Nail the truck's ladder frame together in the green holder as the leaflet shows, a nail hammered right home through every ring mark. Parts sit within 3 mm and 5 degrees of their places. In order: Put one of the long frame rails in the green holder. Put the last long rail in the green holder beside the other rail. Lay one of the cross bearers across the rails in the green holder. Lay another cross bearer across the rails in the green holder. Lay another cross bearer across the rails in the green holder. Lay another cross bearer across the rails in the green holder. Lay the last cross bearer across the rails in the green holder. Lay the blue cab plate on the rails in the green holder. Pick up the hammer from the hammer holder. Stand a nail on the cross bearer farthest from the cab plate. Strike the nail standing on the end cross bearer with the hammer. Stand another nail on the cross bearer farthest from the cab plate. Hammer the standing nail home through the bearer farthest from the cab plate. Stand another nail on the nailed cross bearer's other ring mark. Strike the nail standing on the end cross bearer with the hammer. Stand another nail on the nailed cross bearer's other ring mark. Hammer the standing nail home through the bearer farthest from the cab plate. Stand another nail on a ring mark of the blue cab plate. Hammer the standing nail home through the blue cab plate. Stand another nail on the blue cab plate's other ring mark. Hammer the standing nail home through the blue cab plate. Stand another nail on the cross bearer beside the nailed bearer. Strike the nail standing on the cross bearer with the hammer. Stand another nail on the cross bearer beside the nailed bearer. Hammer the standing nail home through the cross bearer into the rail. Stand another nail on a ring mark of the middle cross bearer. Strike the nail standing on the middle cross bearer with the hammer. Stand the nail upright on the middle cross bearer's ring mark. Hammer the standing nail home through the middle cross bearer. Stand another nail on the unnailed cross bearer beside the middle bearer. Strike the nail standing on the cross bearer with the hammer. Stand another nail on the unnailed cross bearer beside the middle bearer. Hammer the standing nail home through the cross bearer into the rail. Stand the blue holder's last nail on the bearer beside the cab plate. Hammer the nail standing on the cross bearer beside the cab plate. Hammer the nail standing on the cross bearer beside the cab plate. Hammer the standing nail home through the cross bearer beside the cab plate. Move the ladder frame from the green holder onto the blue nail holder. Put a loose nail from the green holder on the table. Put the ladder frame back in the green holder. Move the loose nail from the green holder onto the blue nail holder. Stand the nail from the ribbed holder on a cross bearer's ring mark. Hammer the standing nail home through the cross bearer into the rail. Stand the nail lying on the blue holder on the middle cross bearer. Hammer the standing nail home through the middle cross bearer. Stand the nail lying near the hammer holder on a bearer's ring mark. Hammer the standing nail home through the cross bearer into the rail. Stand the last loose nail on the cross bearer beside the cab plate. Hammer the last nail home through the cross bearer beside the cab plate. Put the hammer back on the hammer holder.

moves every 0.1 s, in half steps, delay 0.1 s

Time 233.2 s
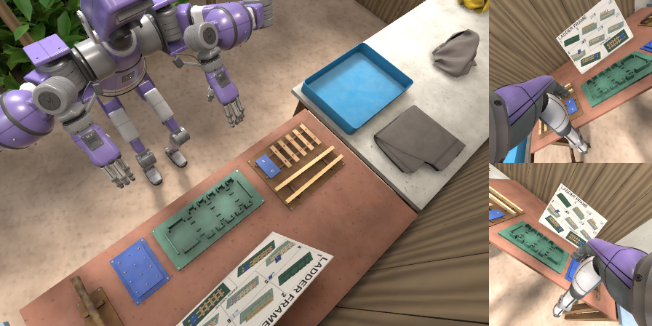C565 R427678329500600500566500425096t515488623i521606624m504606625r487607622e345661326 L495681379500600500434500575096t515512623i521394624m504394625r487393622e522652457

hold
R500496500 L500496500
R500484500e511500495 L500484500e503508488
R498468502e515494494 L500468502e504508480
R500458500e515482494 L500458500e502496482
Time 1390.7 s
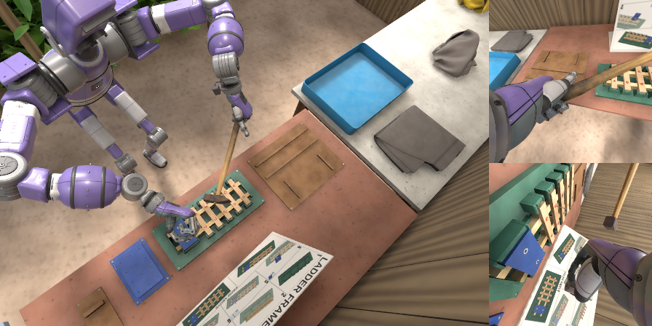C565 R474714284528541413595500531000t517539606i519551608m506544569r490541561e368667313 L504707382476594474405483525000t564404579i522462563m505459552r488459547e487661477

L496460502478494447500
L496460502478494445500e500518516
L498460500476492445500e503522508
L498462500476492447500e502514500
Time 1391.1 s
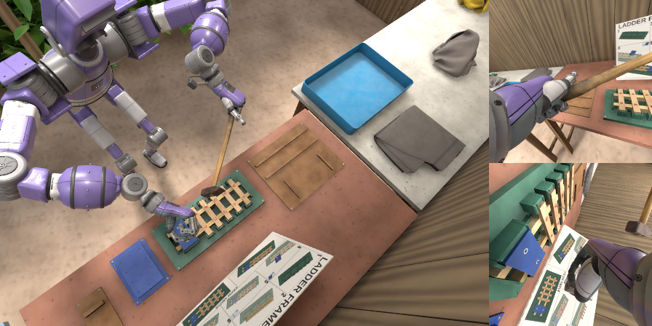C565 R474714284528541413595500531000t517539606i519551608m506544569r490541561e368667313 L505698381516591461405525520000t564404579i522462563m505459552r488459547e486663480

Rt500501499 L498462500478494445500e503512494
L498464500478494447500
L498468498479494451500
L496472498482496462500
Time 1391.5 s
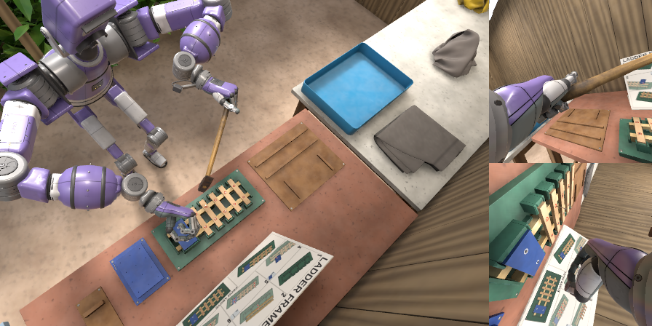C565 R474714284528541413595500531000t517539606i519551607m506544569r490541561e368667313 L505690381550571451422562510000t565404579i522462562m505459552r488459547e488665478

L496466496481496474500
L496364477446496494500e495470487
L494274461416498513500e488440479
L495416489467500506500t499499500e494478495
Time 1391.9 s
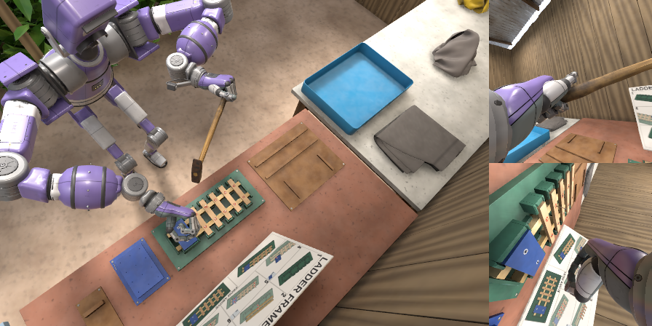C565 R475714284528541413595500531000t517539606i519551607m506544569r490541561e368667313 L505662376557547433427567485000t564404579i522463561m505459552r488459547e487660474

L505674531555500490500t500501501e509548511
L517818550605498477500e521582496
Rt501502499 L513804550603500477500e518580466
Re500500500 L498576516527500495500e505520492
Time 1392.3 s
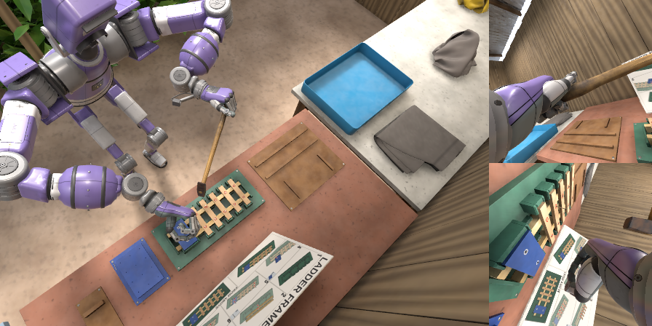C565 R475714284528541413595501531000t517539606i519551607m506544569r490541561e368667313 L507713385565569469436572527000t564404579i522463562m505459552r488459547e490673472

L490344477440500516500e491462531
Rt500502499 L491402473432500519500t499500501e498494514
L495600491467502510500t500500501e509568477
L502652498
